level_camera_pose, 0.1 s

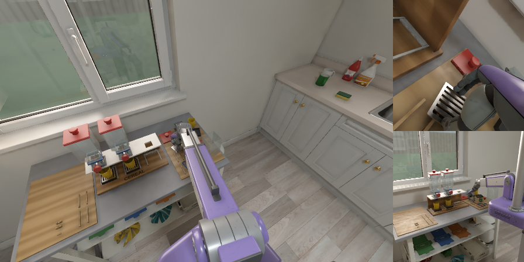R -134 844 701, 9 99 -9, -66 13 74, 52, tips 16 8 123, 24 74 123, 7 76 123, -8 29 70, -17 31 62. Base. Camera 874, 0 71 71, 100 0 0
R467711425509599491434513574052t500500500i500500500m500500500r500500500l500500500 B500500500

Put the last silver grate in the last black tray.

R466709426508599491434512574033t500513498i499493499m499490498r500499496l501500497
